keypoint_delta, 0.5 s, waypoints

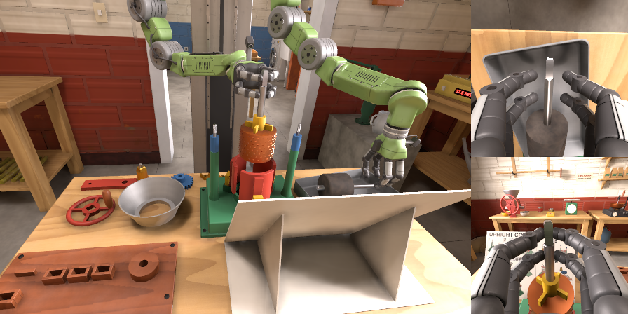R 67 130 543, 22 0 -98, -98 0 -22, 5, tips 18 -11 146, 18 9 145, -18 12 145, -18 -13 146. L 465 413 612, 4 100 0, 13 0 -99, 33, tips 19 25 147, 18 -25 147, -18 -24 147, -18 25 146. Base. Camera 490, 3 50 86, 100 -5 0

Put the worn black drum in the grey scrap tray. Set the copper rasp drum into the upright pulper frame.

R499571500496499499505499501t500524487i500464475m500467481r500536477 L497415506490501494506501504t500500500i500500500m500500500r500499500 B500500500
